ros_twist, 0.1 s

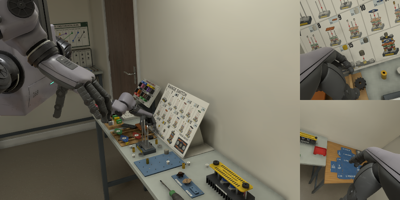R 325 -310 514, 0 0 -100, 100 0 0, 96, tips 15 -12 123, 26 105 124, 5 106 125, -16 106 122, -40 102 103. L 354 585 44, 16 -20 -97, -75 -66 1, 23, tips 15 -20 124, 23 -73 126, 5 -44 74, -11 -40 66, -27 -37 60. Base. Camera 554 -887 752, -12 94 -33, 99 11 -4

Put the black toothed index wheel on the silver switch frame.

right_twist: {linear: {x: 0.000, y: 0.000, z: 0.000}, angular: {x: 0.00, y: 0.00, z: 0.00}}
right_gripper: {position: 0.096}
right_thumb: {thumb_x: 0.000, thumb_y: 0.000, thumb_z: 0.000}
right_index: {index_x: 0.000, index_y: 0.000, index_z: 0.000}
right_middle: {middle_x: 0.000, middle_y: 0.000, middle_z: 0.000}
right_ring: {ring_x: 0.000, ring_y: 0.000, ring_z: 0.000}
right_little: {little_x: 0.000, little_y: 0.000, little_z: 0.000}
left_twist: {linear: {x: 0.010, y: -0.012, z: -0.072}, angular: {x: 0.00, y: 0.00, z: 0.00}}
left_gripper: {position: 0.024}
left_thumb: {thumb_x: 0.000, thumb_y: 0.000, thumb_z: 0.000}
left_index: {index_x: 0.000, index_y: 0.000, index_z: 0.000}
left_middle: {middle_x: 0.000, middle_y: 0.000, middle_z: 0.000}
left_ring: {ring_x: 0.000, ring_y: 0.000, ring_z: 0.000}
left_little: {little_x: 0.000, little_y: 0.000, little_z: 0.000}
cmd_vel: {linear: {x: 0.000, y: 0.000}, angular: {z: 0.00}}
